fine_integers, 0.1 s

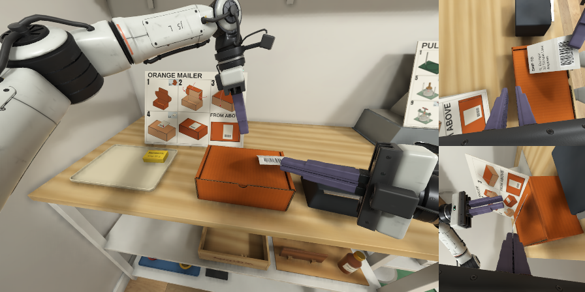R 416 -43 146, 36 91 -21, -28 -11 -95, 0. L 550 71 149, 4 -26 -97, -99 -17 0, 17. Base. Head 17 34. Camera 155 26 351, 79 24 -57, 29 -96 0
41621,-4283,14604,-17054,5322,-1124,21,54995,7121,14935,22626,-19026,2933,1665,0,0,0,2991,6006

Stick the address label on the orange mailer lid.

42233,1954,14598,-17081,5035,-999,33,54990,7109,15048,22613,-19024,2958,1665,0,-2,-1,2987,6007
